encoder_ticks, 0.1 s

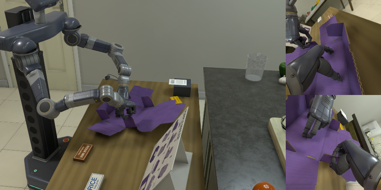R joints 29 58 -56 66 71 -68 -57, 618 -112 65, 23 -1 -97, 29 95 6, 0, tips 17 37 106, 20 52 107, 7 44 63, -10 41 57, -22 41 51. L joints 32 65 -89 81 84 -53 -33, 500 12 15, 3 -2 -100, -24 97 -3, 95, tips 14 8 124, 24 -102 125, 7 -103 125, -10 -40 66, -21 -39 59. Torso joints 492. Base. Camera 1214 -1364 1008, -33 80 -50, 92 38 0
2380,2706,1412,2803,2858,1269,1398,0,17,37,106,20,52,107,7,44,63,-10,41,57,-22,41,51,2411,2789,1034,2972,3006,1450,1668,95,14,8,124,24,-102,125,7,-103,125,-10,-40,66,-21,-39,59,492,0,0,2048

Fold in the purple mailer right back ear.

2406,2669,1377,2908,2758,1292,1527,0,18,43,103,21,44,103,7,45,62,-10,42,57,-21,41,51,2402,2780,1023,2951,2999,1450,1663,93,14,4,126,24,-102,125,7,-106,127,-10,-40,66,-21,-39,59,491,0,0,2048
